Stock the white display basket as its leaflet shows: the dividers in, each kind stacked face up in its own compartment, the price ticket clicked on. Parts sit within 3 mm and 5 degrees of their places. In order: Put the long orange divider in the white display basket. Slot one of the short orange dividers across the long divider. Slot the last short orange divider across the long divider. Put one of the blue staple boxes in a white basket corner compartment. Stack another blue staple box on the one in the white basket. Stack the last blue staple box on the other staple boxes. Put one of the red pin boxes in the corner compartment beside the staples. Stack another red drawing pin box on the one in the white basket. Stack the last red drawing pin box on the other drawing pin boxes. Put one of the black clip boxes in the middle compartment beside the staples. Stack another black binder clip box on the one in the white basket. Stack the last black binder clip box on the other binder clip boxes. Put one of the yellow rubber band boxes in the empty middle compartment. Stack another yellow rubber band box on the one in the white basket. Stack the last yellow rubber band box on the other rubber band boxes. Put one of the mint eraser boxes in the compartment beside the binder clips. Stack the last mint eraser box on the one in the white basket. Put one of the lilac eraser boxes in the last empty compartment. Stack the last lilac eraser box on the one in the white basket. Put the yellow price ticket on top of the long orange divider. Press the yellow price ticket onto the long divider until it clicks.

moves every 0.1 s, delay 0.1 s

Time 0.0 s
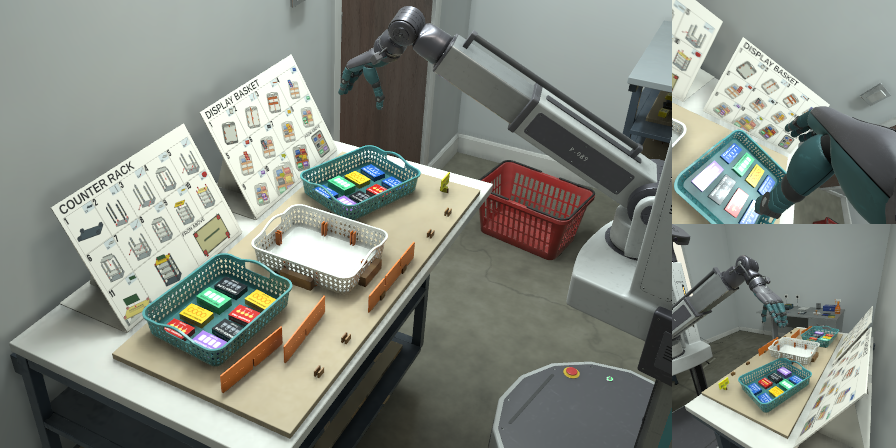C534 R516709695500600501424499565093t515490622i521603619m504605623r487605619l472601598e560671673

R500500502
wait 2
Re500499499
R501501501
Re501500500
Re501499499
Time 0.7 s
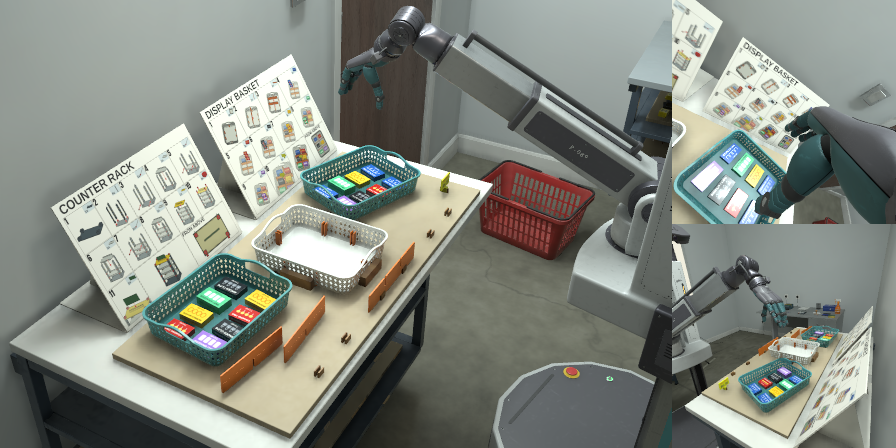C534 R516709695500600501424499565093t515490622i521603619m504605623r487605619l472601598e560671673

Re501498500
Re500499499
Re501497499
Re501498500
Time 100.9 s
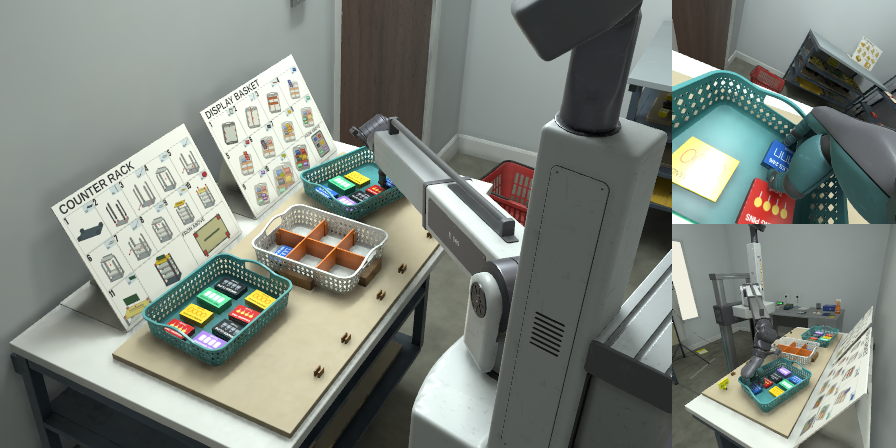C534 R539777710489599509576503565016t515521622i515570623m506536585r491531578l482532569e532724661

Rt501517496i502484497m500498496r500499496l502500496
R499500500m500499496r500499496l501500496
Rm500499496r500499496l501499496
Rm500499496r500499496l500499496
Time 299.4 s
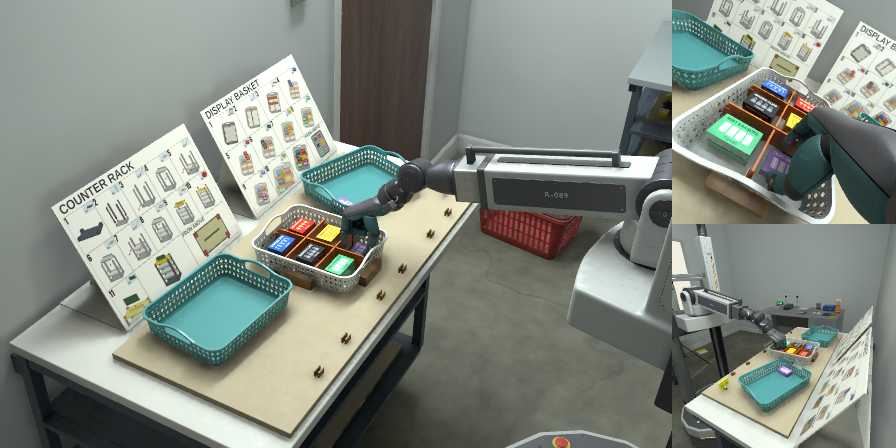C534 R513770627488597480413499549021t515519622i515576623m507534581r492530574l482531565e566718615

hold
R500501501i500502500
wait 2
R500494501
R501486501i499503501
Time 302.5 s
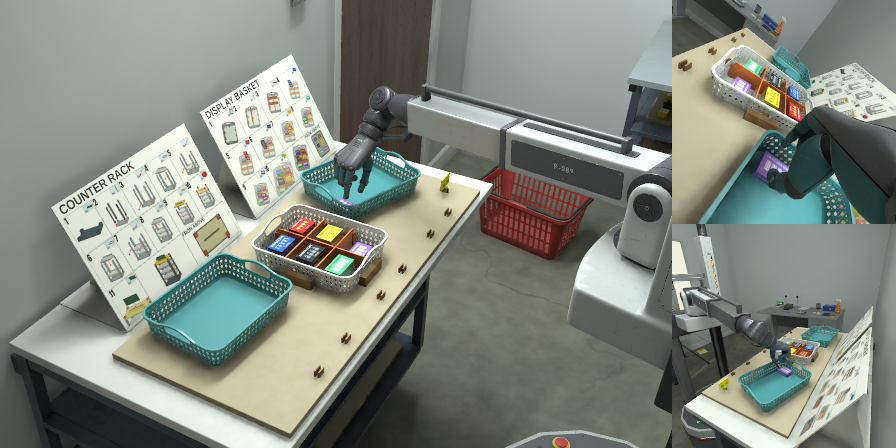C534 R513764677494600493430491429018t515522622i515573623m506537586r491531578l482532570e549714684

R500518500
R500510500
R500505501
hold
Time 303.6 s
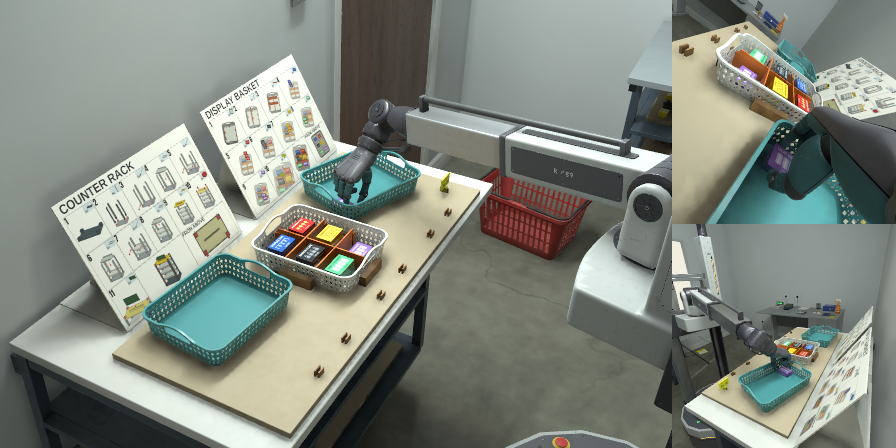C534 R513773677494600494430491429019t515521622i515574623m506536587r491531578l482532570e549721684

R500505501
R501505501
R501507501
R500500501
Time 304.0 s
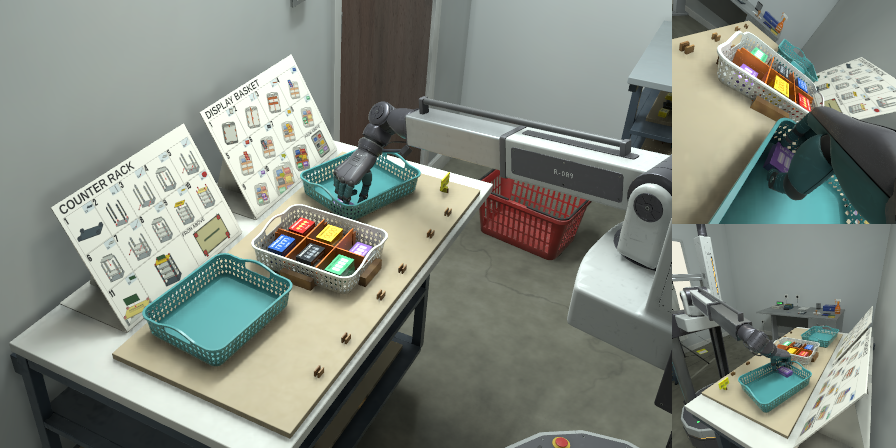C534 R513774677494600493430491429019t515521622i515575623m506536587r491531578l482532570e549723684

hold
hold
hold
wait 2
R500494501
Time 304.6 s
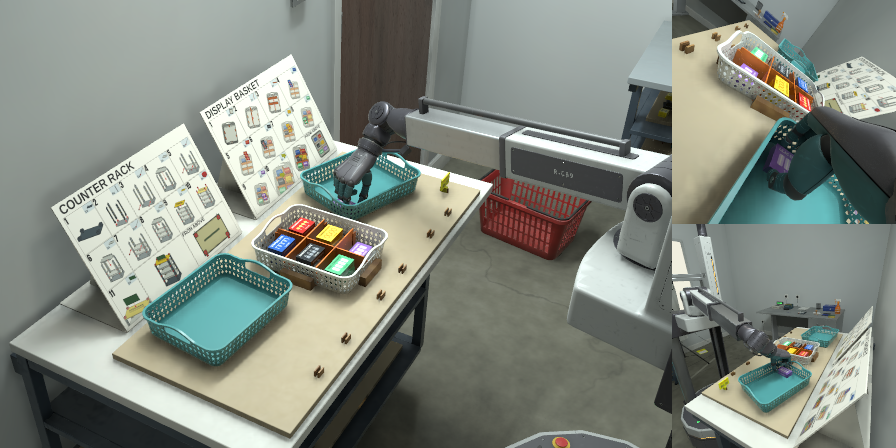C534 R513774677494600494430491429019t515521622i515575623m506536587r491531578l482532570e549723684

R501488501
R501479500
R500473500
R500471500500499500500
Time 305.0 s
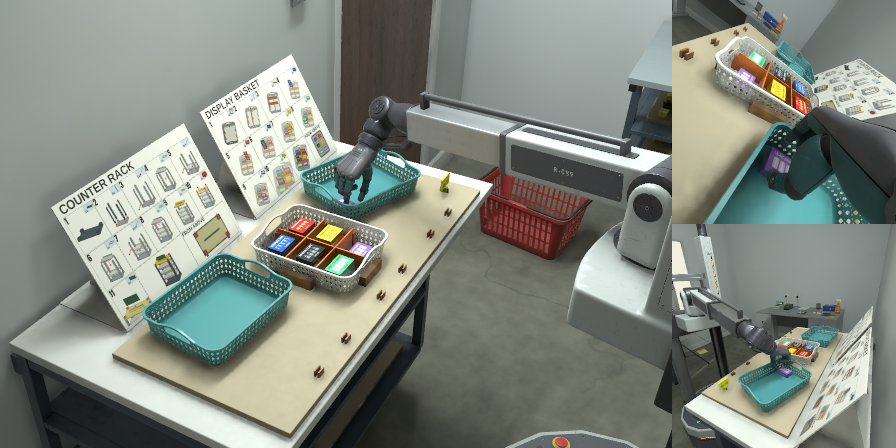C534 R513770677494600494430491429019t515521622i515574623m506536587r491531578l482532570e549718684

R500473501
R500480501
R500488500
R500495500
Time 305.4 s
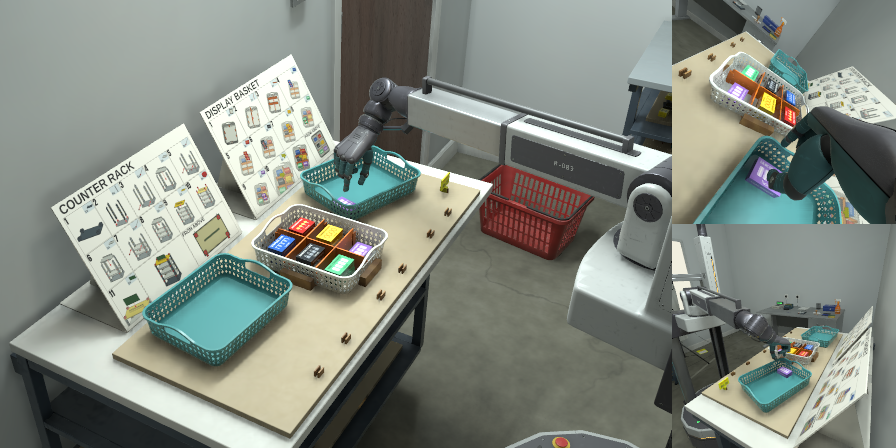C534 R513758677494600494430491429019t515521622i515574623m506536587r491531578l482532570e549708684

hold
hold
R500500501
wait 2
R500500501502500499500
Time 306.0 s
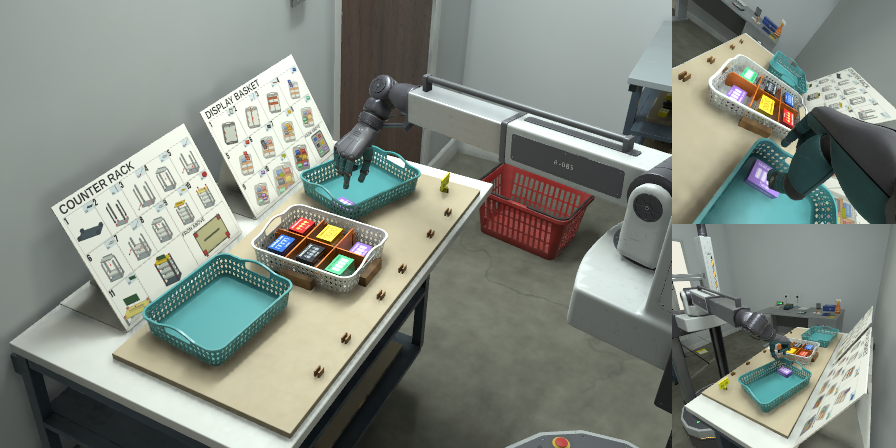C534 R513756676494600494430491429019t515521622i515574623m506536587r491531578l482532570e549707684

R500500502503499497500
R500499501503499497500
R500499501503499497500
hold
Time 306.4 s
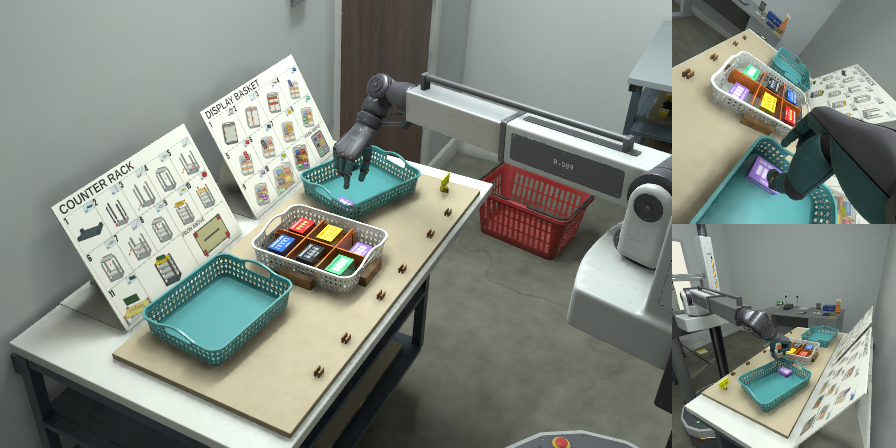C534 R513756677498600498431497428019t515521622i515574623m506536587r491531578l482532570e548706683

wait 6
R500500500
hold
hold
hold
R500506500501499500500
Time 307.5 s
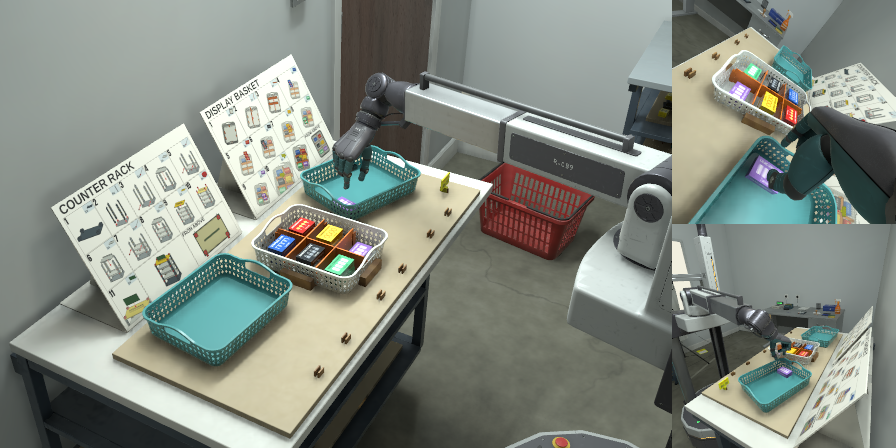C534 R513756677499600499431498428019t515521622i515574623m506536587r491531578l482532570e547705682

R500513500
R500523501500499500500
R500530501
R500533501
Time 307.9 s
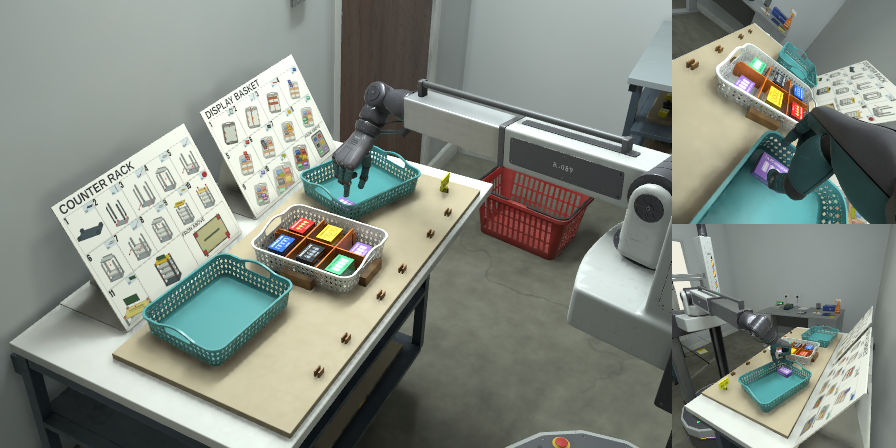C534 R513764677499600499432499427019t515521622i515574623m506536587r491531578l482532570e546710682

R500530500
R500522500
R500513500
R501506501
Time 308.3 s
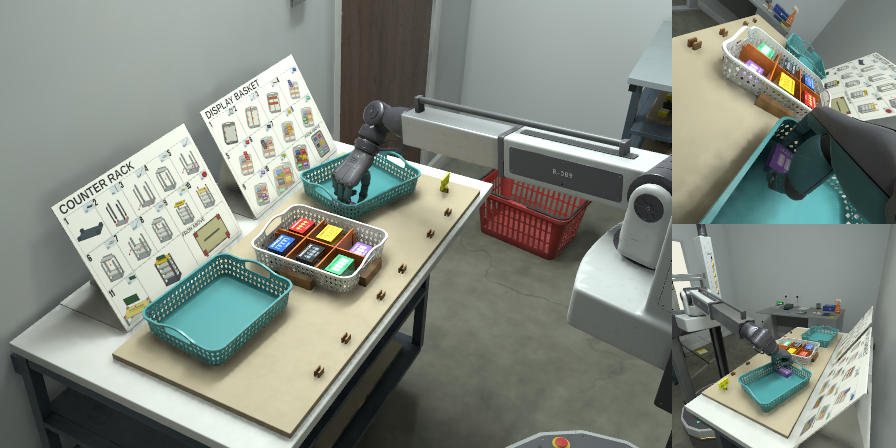C534 R513774677499600499432498427019t515521622i515575623m506536587r491531578l482532570e546721682

hold
R500500501
hold
Rt500502500
Rt500505500
Rt500501500
Rt500505499i500493499m500500499l501500500
Rt501510498i501486499m500499496r500499496l501499497
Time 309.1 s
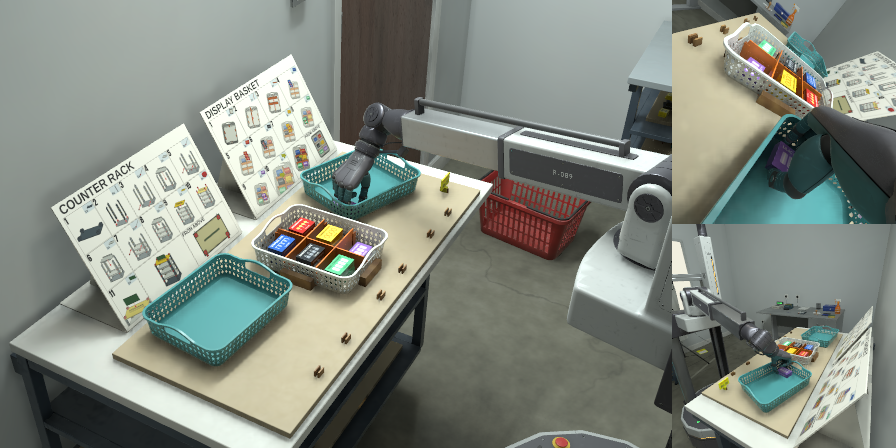C534 R513776677499600499432499427018t515522622i515575623m506536587r491531578l482532570e546722682

Rt501515496i502483497m500498496l502499496
Rm500498496r500499496
Rt501518495i502483497m500498496r500499496l502500496
Rm500498496r500499496l501499496
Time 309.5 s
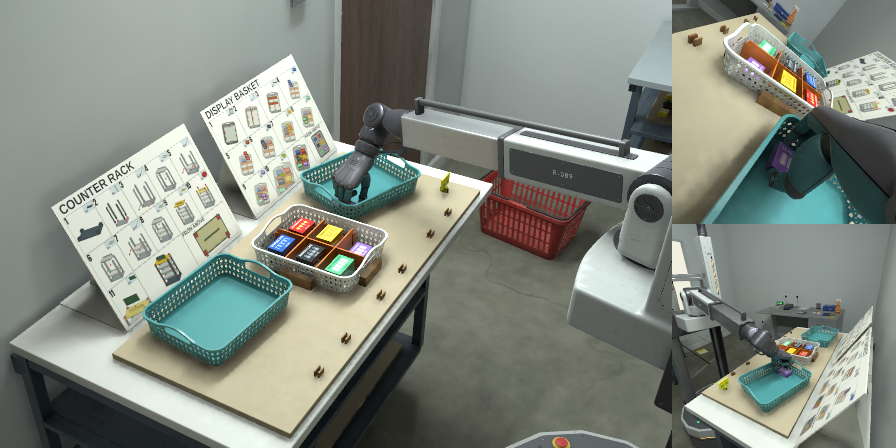C534 R513776677499600499432499427016t515522622i515572623m506534583r492530575l483531566e546722682

Rm500499496r500499496l501499496
Rt502517496m500499496r500499496l501499496
R500499500m500499496r500499496l501500497
R500494500m500499496r500499496
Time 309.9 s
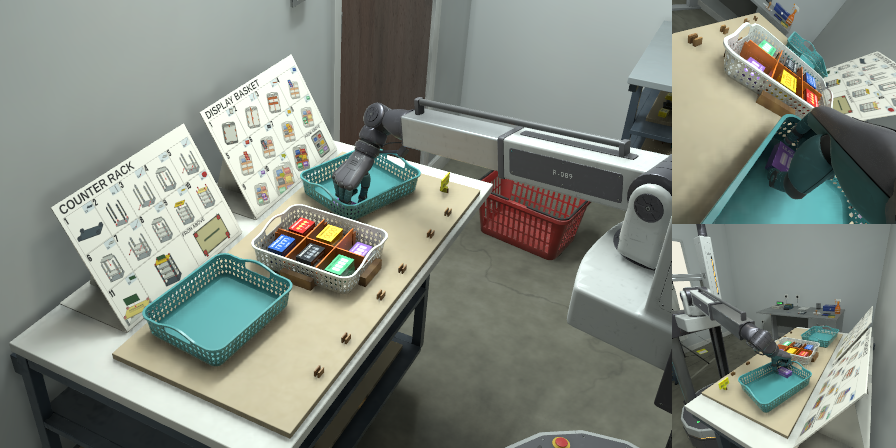C534 R513776677499600499432499427015t515523622i515572623m506533577r492529570l484530561e546722682

R500487500m500499496r500499496l500501498
R500475501
R501464500500500501500m500500497r500500496l500501498
R501460498501501501500
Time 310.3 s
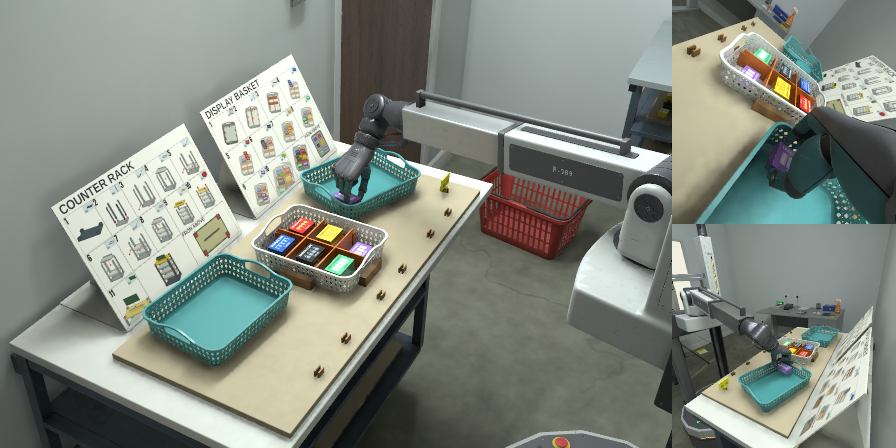C534 R513768677499600499432499427014t515523622i515573623m507532573r492528566l483531558e546717682

R500463494500504500500
R500472482499514499500m500501498r500501498
R500482469499524499500
R501492458498531499500
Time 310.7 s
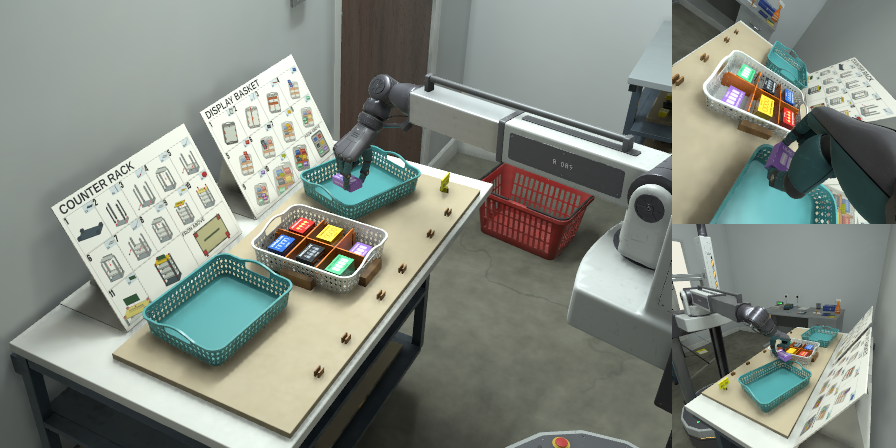C534 R513754671499600500422499437014t515523622i515573623m507532570r492529564l483531556e549704676

R500498451497535499500
R500502449496538499500
R501502450496538500500
R501502451497537500500
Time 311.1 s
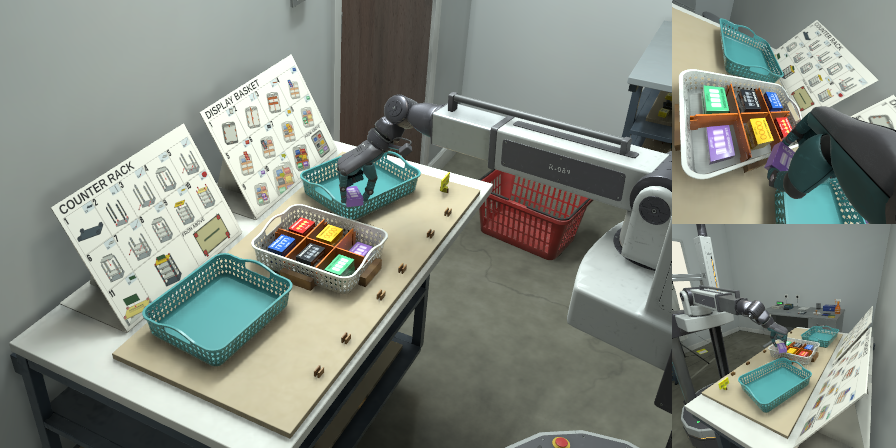C534 R512753650499600495401499486014t515523622i515573623m507533570r492529564l483531556e558702648

R501503452497536500500
R501505458498531501500
R500506467498525501500
R500505479498517501500
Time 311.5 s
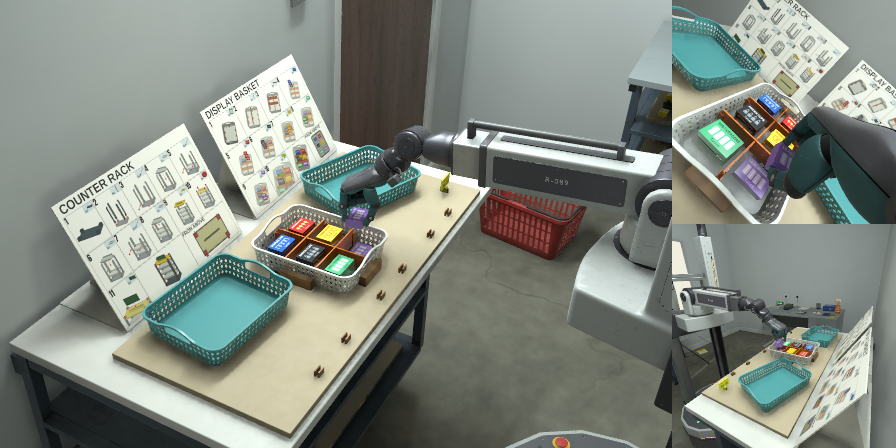C534 R513755630495600493406498535014t515523622i515573623m507533570r492529564l483531556e564704619

R500504489499509501500
R500503496500504500500
R500501499
hold
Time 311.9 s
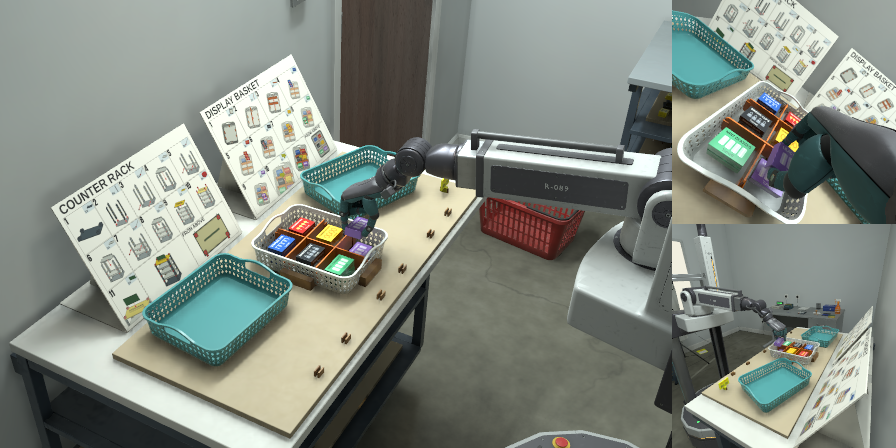C534 R512756625493599492412498547014t515523622i515573623m507533570r492529564l483531556e565705609

hold
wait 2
R500504501503501498500
R499509501506502497500
R498516500507502497500
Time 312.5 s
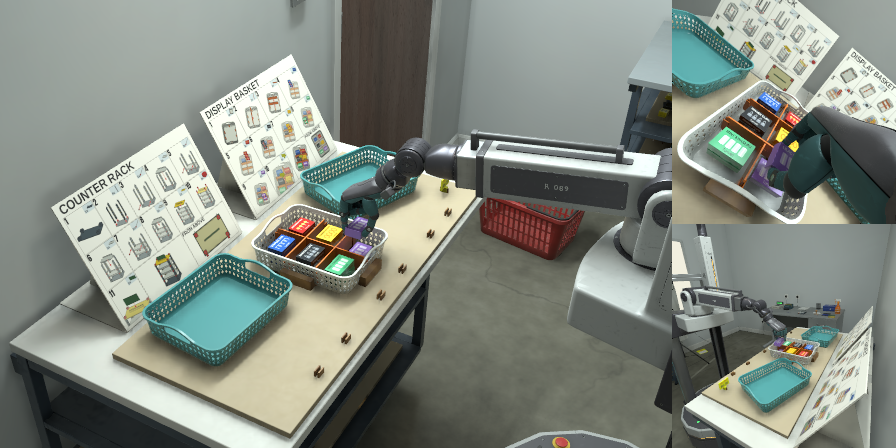C534 R512757625495600494412498547014t515523622i515573623m507533570r492529564l483531556e564705608

R499521500507502497500
R500523501505501498500
R500521501
R500516501
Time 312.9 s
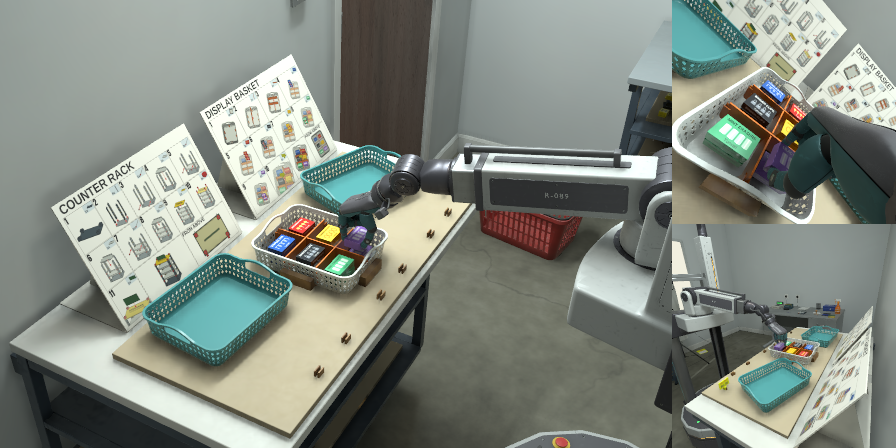C534 R512765625498600503413497549014t515523622i515573623m507533570r492529564l483531556e562712604

R500509501
R500504501
hold
Rt500517495
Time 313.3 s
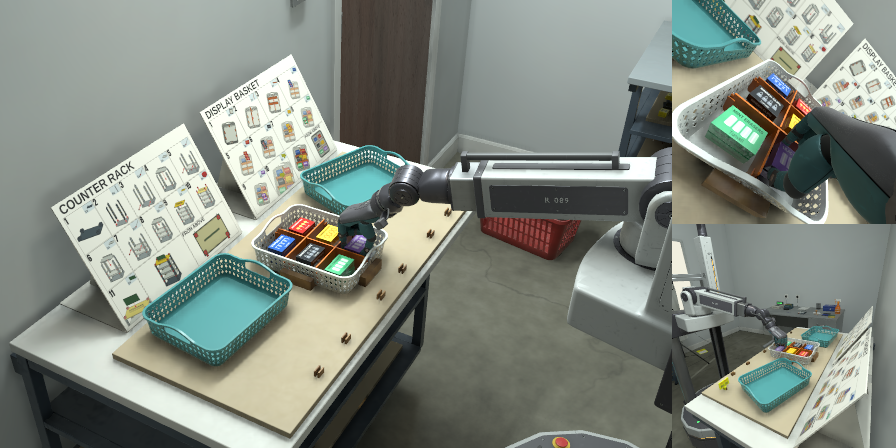C534 R512770625498600504413497549014t515523622i515573623m507533570r492529564l483531556e562716604

hold
Rt500513497i501487498
Rt501504499i501495499
R500501502t501500500i500501500r500500501
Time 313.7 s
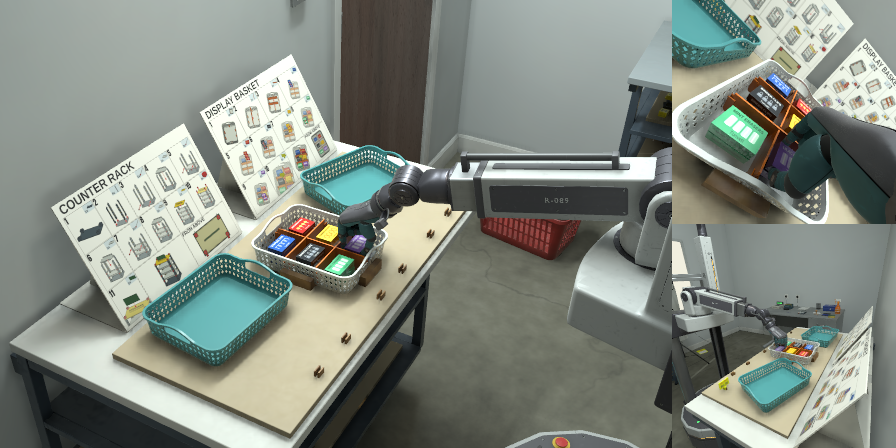C534 R512770625498600504413497549014t514523622i515573623m507533570r492529564l483531556e562716604

Rt501499500r500500501
R500501501r500500499
Rt500499500i500501500r500500499
R500501501t500497500i500502500
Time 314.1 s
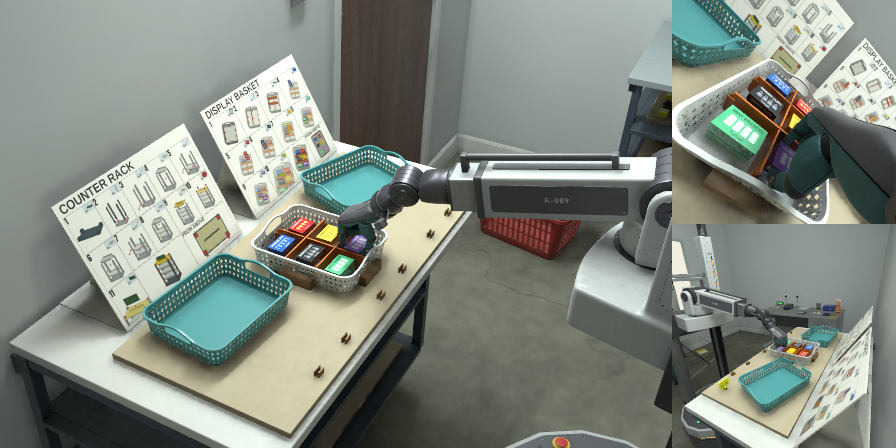C534 R512771625498600504413497549017t515521622i515575623m507533570r492529565l483531556e561716604

hold
Ri500501500m500500503r500500502l500500502
hold
Rl500500502
Rm500500502l500500502
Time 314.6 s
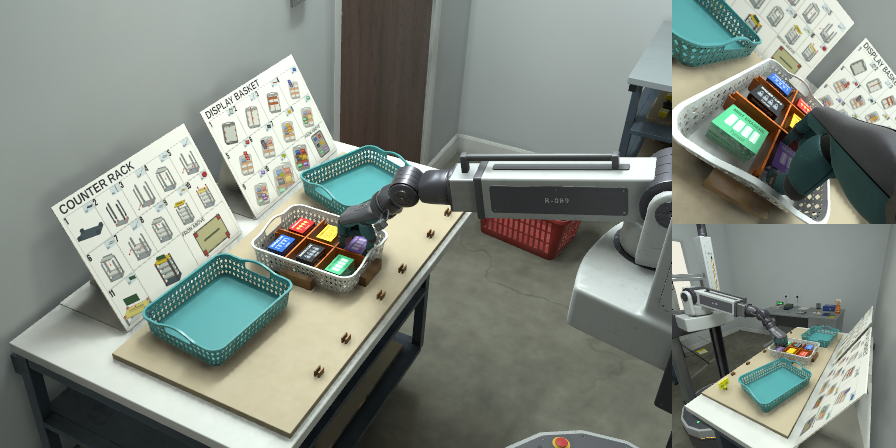C534 R512771625498600504413497549020t515519622i515576623m507533572r492529567l483531558e561717604

hold
R500499502
R500498502
R500499501
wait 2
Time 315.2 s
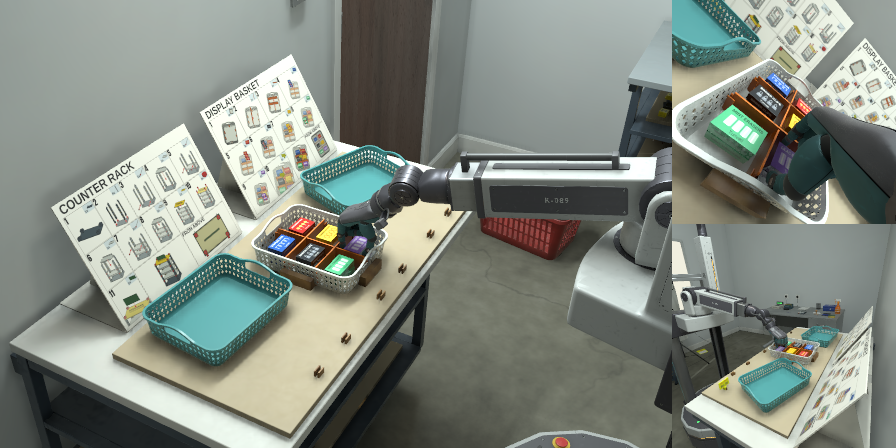C534 R512770625498600504413497549021t515519622i515576623m507532574r492529567l483531559e561716604

hold
R500493501
R500485501
R501474501
R502466503500501500500i500499500m500501503r499500502l500500502
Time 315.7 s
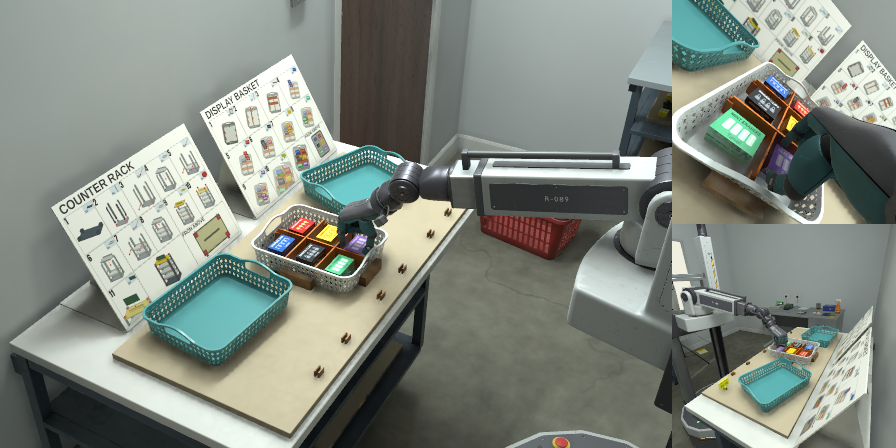C534 R512768625498600504413497549021t515519622i515576623m507532574r492529567l483531559e562714604

R508467511500506500500i500499500m500502507r499500503l500500506
R515475522499512500500t500501500l500501505
R523486533499518500500m500502505r500501503l500501507
R529495542500522500500m500501503r500501503l500501506
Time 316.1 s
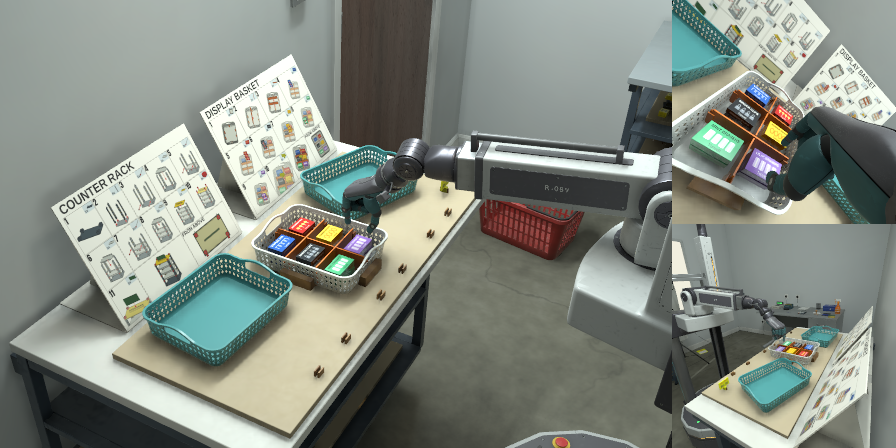C534 R515754630498600503418497557021t515519622i515576623m507534579r492529571l482531563e564703606

R532500545500524500500m500501503r500501503
R533501546500525499500m500501503r500501503l500501504
R533501546500525499500m500501503r500501503
R533501546500525500500m499501503
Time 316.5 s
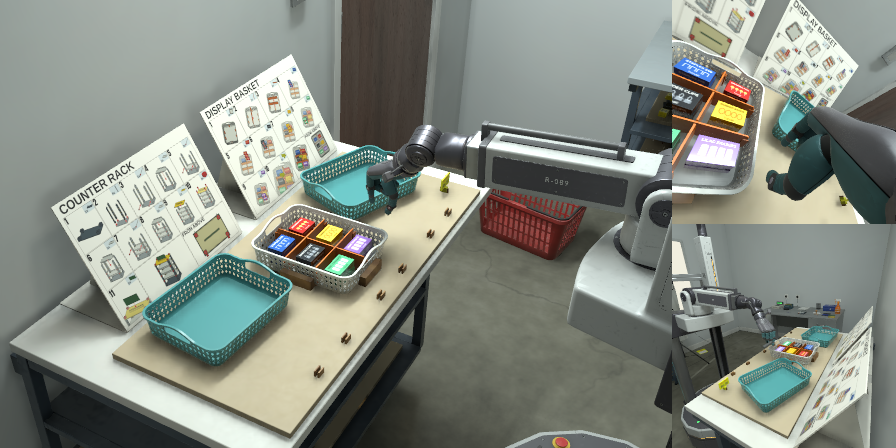C534 R529753648499600502442498581021t515519622i515576623m507535583r492530576l482532568e570702614

R533502546501526500500
R533502546501526499500m500500502
R533501546500525499500m500500501
R533501546500525499500
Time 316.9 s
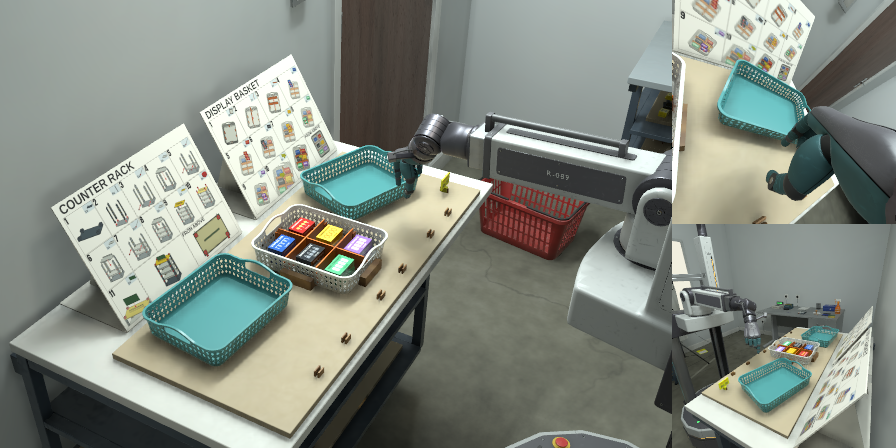C534 R543753667500600502476498597021t515519622i515576623m506536586r492531578l482532570e574702625

R533502546500525499500
R533502546501525500500
R533502545501525500500
R532503544500524499500
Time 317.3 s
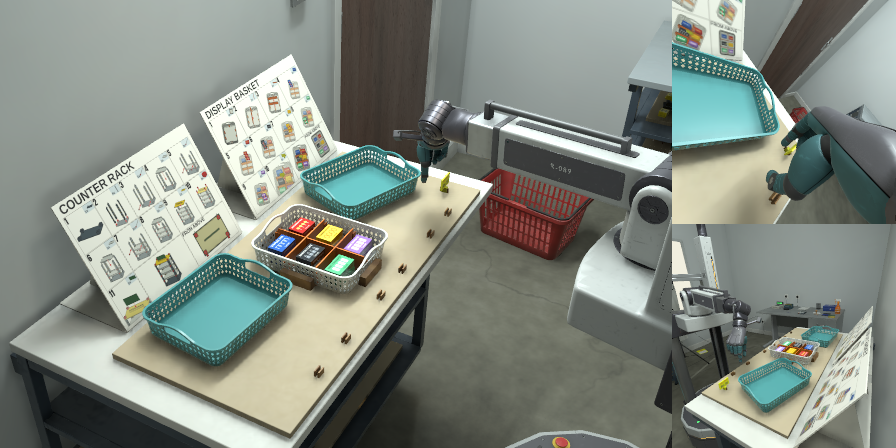C534 R558753686500600501513499599021t515519622i515576623m506536586r492531578l482532570e576702640

R527505539500521499500
R522506531500518499500
R515505521501512499500
R509504513501507499500
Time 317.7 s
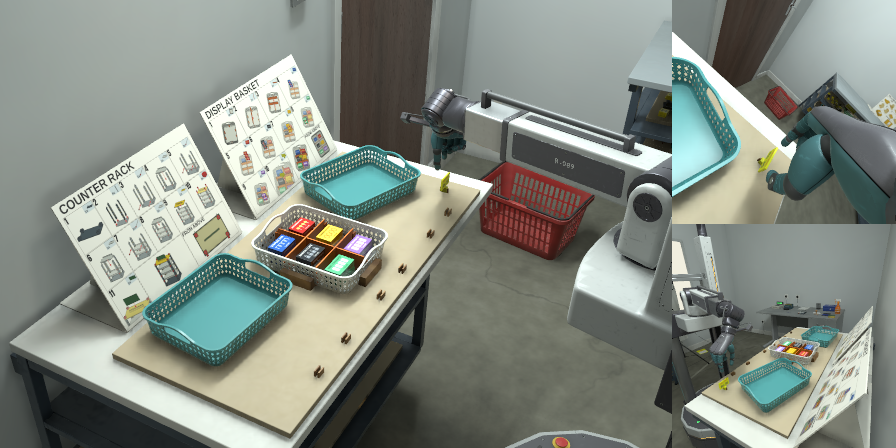C534 R570755702500600501543499590021t515519622i515576623m506536586r492531578l482532570e578703656

R504503507
R501501503500501500500
hold
hold
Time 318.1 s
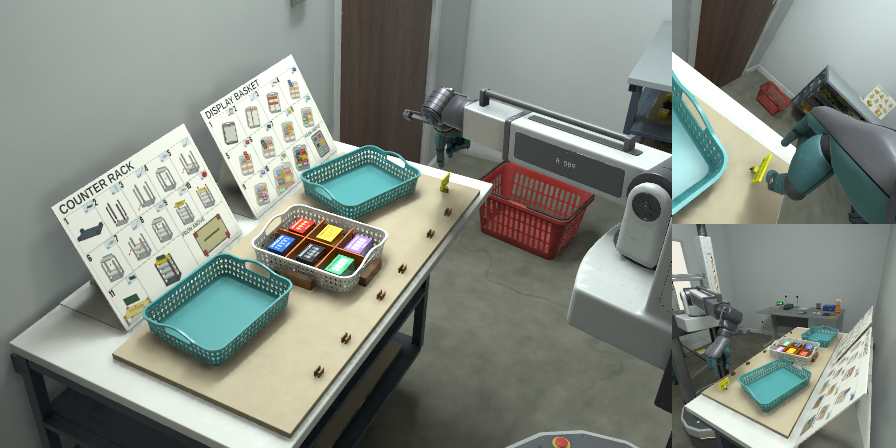C534 R573756705501600501549498587021t515519622i515576623m506536586r492531578l482532570e578705659

hold
R500506501t500496500i500503500
R501512500t500493500i500507500
R501516500t500493500
R501519500
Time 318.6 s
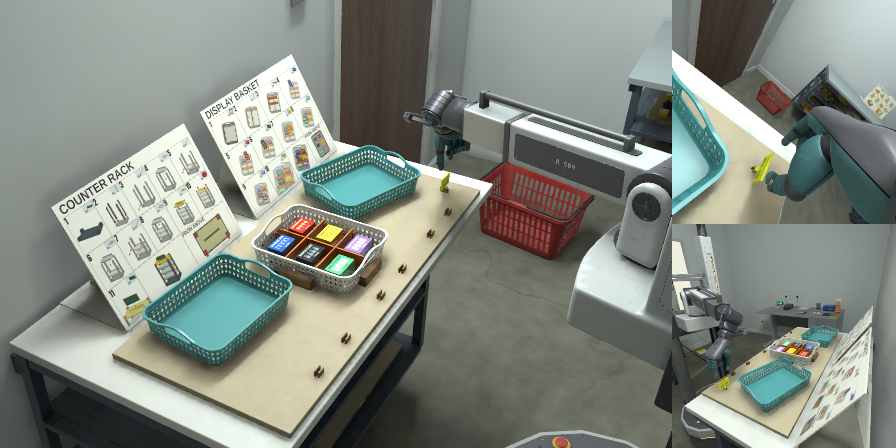C534 R573757705500600501549499587024t515518622i515577623m506536587r492531578l482532570e578707659

R501520500
R501520500
R500516500
R499512501
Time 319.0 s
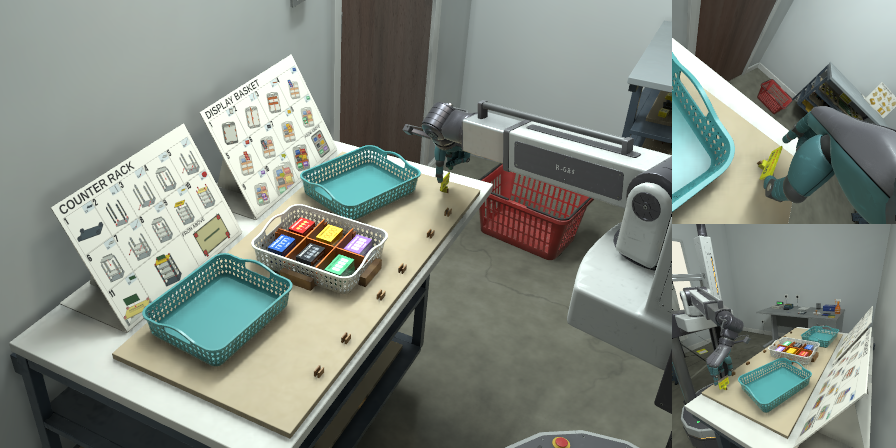C534 R573766705501600501549499587032t515512622i515583623m506536587r492531578l482532570e578714659

R499506501
hold
hold
Rt500504500i500499500
Rt500505500i500497500
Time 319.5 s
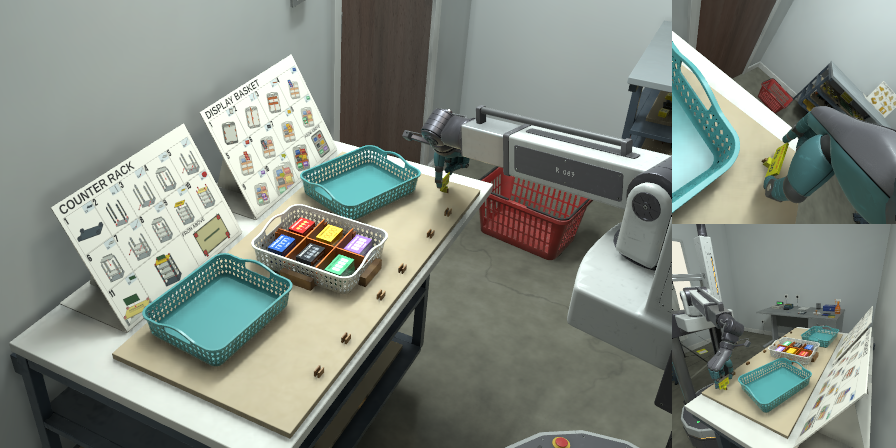C534 R573770705500600501549499587032t515512622i515583623m506536587r492531578l482532570e578716659

hold
Ri500496500
Ri500496500
Rt500498500i499500500
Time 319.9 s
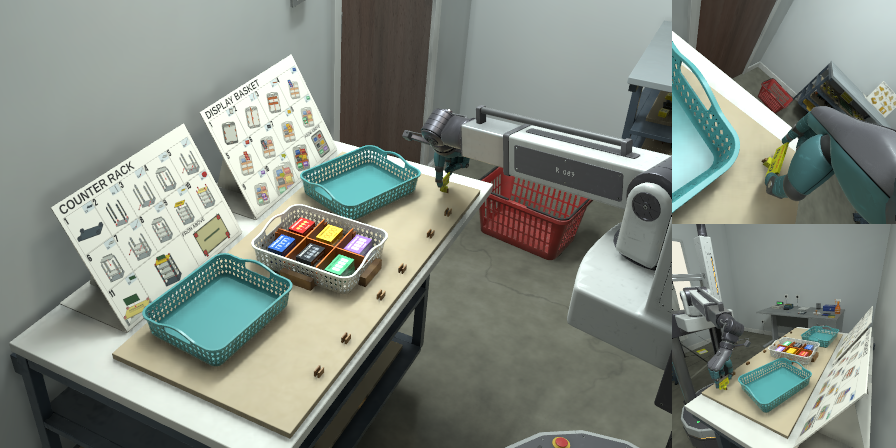C534 R573770705500600501549499587027t515516622i515580623m506536587r492531578l482532570e578716659

Rt500504499i500495500m500500499r500500499l501500500
Rt501511498i501489500m500498496r500499496l501499496
Rt501514497i501484499l502499496
Rm500498496r500499496l502499496
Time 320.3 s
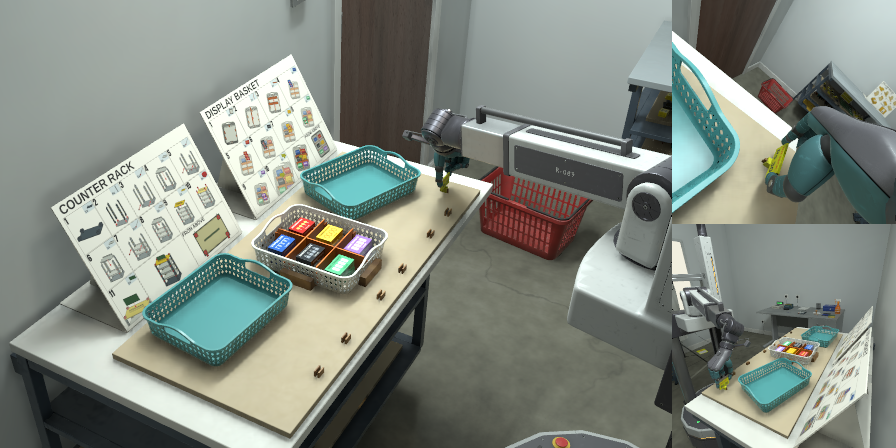C534 R573770705500600501549499587024t515517622i515578623m506535584r492531576l482532568e578716659

Rm500498496r500499496l502500496
Rm501499496r500499496l501499496
R500500500i502487499m501499496r500499496l501499496
Rm500499496r500499496l500499496
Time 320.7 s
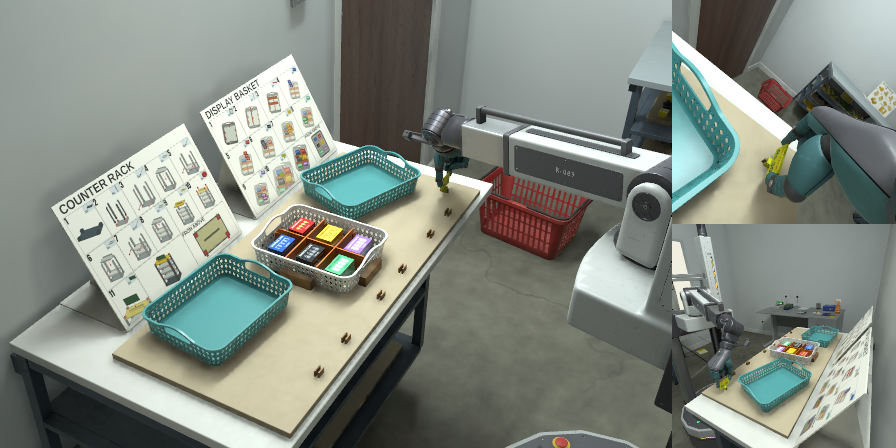C534 R573770705500600501549498587023t515517622i515577623m506533580r492530572l484531563e578716659

Rm500499496r500499496
R500497501m500499496r500499496l500500498
R500491501m500499496r500499496l500501498
R500479500
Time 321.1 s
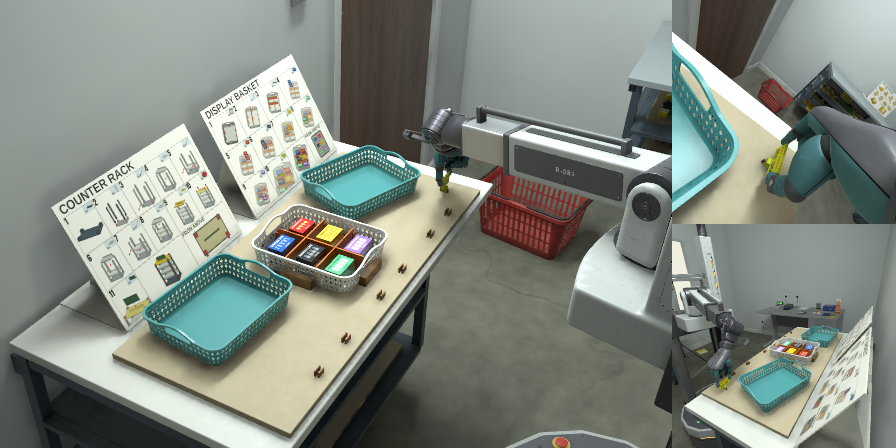C534 R573769705500600501549499587022t515517622i516577623m507532575r492528567l483530558e578716659

R500466500m500500497r500500497
R499459500
R497459498
R489466491m500501498r499501498
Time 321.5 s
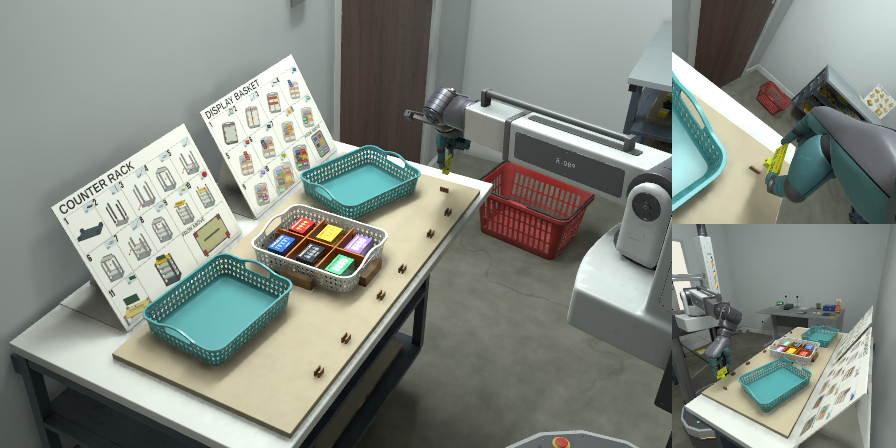C534 R573754705500600501549499587022t515517622i516577623m507532571r492528565l483531557e578705659

R479478481
R469489472
R463497466
R461501464
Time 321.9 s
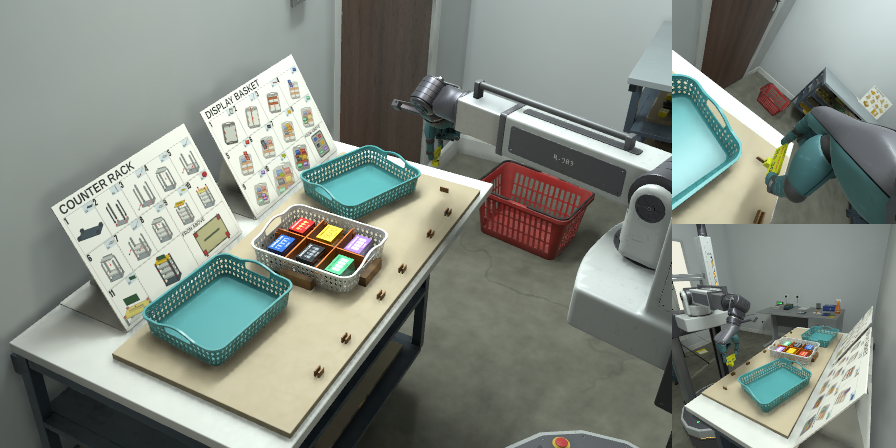C534 R563745695500600502549498587023t515517622i516577623m507533570r492529564l483531557e571696652

R460502464
R460502464
R461502463499499500500
R461502463
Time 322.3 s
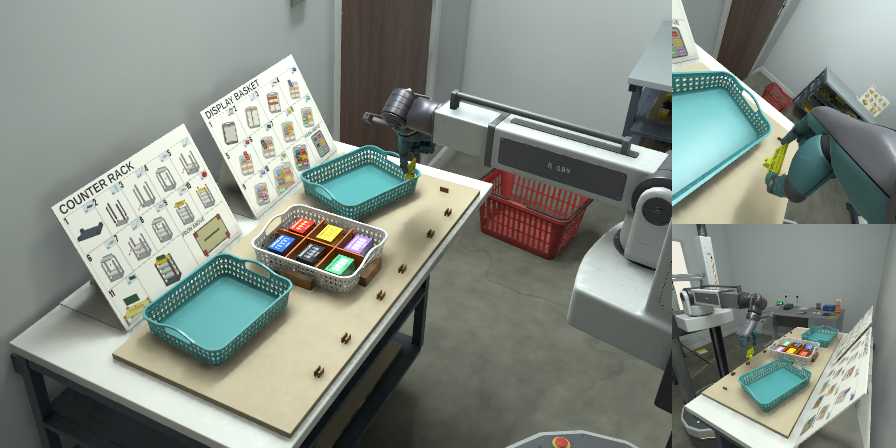C534 R545746679501600502549498587023t515517622i516577623m507533570r492529564l483531557e557696639

R460502464
R460502464
R461502464
R461502464
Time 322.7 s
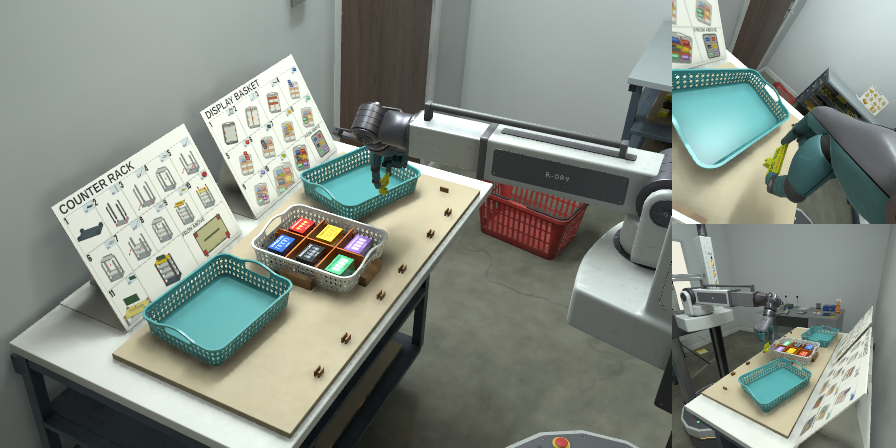C534 R528747662501600502548498587023t515517622i516577623m507533570r492529564l483531557e542697626

R460502464t502513498i500487499
R460501464
R461501464
R462502464
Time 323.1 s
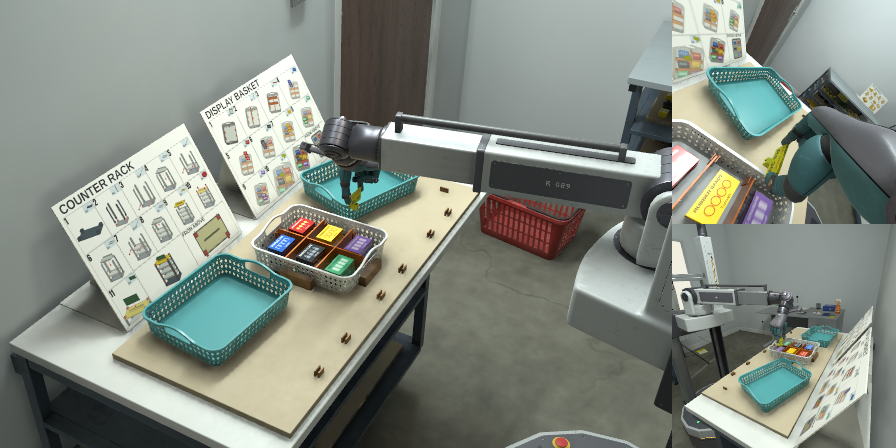C534 R510747646501600502548498587023t516517622i515577623m507533570r492529564l483531557e525697613

R462504465
R467509470
R477515479
R487518488
